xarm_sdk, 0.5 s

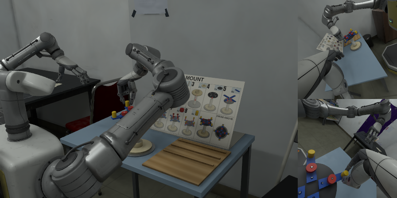R 585 114 191, -1 1 -100, -34 94 1, 7, tips 16 34 134, 17 66 135, 7 49 68, -11 47 60. L 510 448 235, 0 0 -100, -36 93 0, 104, tips 6 35 118, 25 -136 118, 7 -137 118, -12 -138 114. Base. Camera -252 -830 611, 68 66 -31, 68 -73 -5
right.set_servo_cartesian([585.2, 114.0, 191.1, 179.5, -0.2, -160.0])
right.set_gripper_position(61)
right.move_thumb(15.8, 33.9, 133.9)
right.move_index(17.0, 66.3, 135.1)
right.move_middle(6.9, 48.7, 67.7)
right.move_ring(-10.9, 46.8, 60.1)
left.set_servo_cartesian([509.6, 448.1, 234.6, -179.9, -0.2, -159.0])
left.set_gripper_position(850)
left.move_thumb(6.1, 35.2, 117.5)
left.move_index(24.5, -136.1, 117.8)
left.move_middle(6.7, -136.8, 118.3)
left.move_ring(-11.6, -137.6, 114.0)
base.move(0.0, 0.0, 0.0)

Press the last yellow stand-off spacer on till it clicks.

right.set_servo_cartesian([583.5, 114.3, 210.6, 180.0, -0.1, -160.0])
right.set_gripper_position(102)
right.move_thumb(15.5, 30.0, 133.9)
right.move_index(16.0, 70.9, 135.1)
right.move_middle(6.9, 45.7, 74.2)
right.move_ring(-10.9, 43.5, 67.6)
left.set_servo_cartesian([509.5, 448.3, 234.7, -179.9, -0.2, -159.0])
left.move_thumb(5.8, 35.1, 117.5)
left.move_middle(6.6, -136.9, 118.2)
left.move_ring(-11.6, -137.6, 114.1)
